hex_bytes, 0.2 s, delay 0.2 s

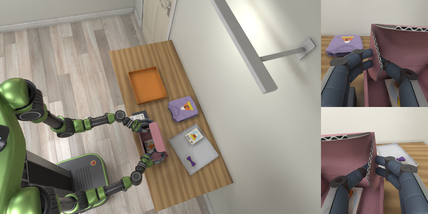R 176 1407 296, 88 21 43, 44 1 -90, 0, tips 0 -8 143, 12 8 146, -12 8 145. L 110 1407 492, 97 21 14, 14 0 -99, 0, tips 0 7 144, 12 -10 146, -12 -9 145. Base. Camera 2368, 11 91 41, 99 -12 0

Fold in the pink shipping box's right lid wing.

76B7E67B87DC87380AFFF80080080080080080080080080076580F7B881F8777F8FFF800800800800800800800800800800800800
